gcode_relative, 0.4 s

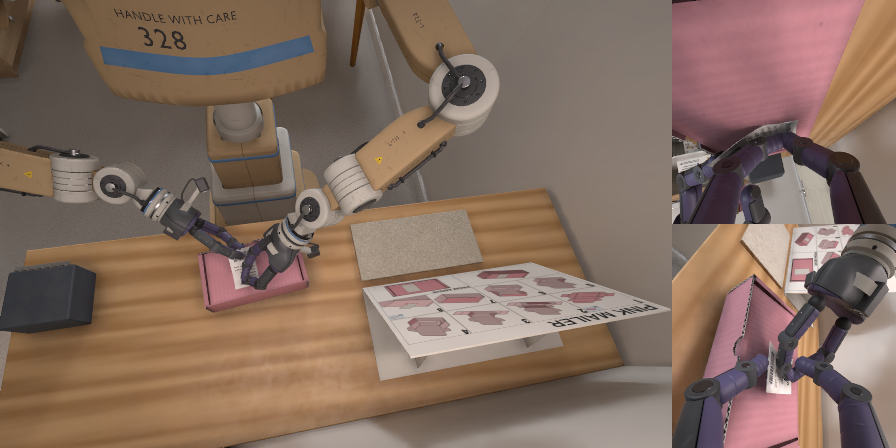R 387 -12 101, 50 74 -45, 60 7 80, 25, tips 0 -23 146, 0 19 146. L 438 0 78, 23 -66 -72, 97 11 21, 0, tips 0 5 145, 0 -5 145. Base. Camera 618 104 754, -37 13 -92, 16 98 7

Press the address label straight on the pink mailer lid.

T1 G91 G1 X-8.9 Y-1.6 Z0.3 A0.3 B0.1 C0.1 S21.8
T1 M100 (thumb) 0.0 2.7 -0.4
